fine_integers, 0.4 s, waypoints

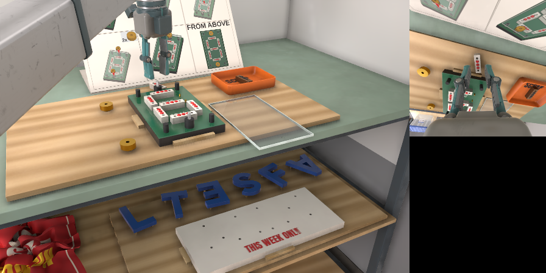R 605 735 62, 0 0 -100, 96 29 0, 30. Base. Camera 359 -74 347, 36 80 -48, 91 -42 -1
60497,73456,6162,-18728,-25184,37,2995,0,0,0

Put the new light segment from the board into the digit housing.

60507,73356,3007,-18105,-25656,22,2996,-18,1,-1
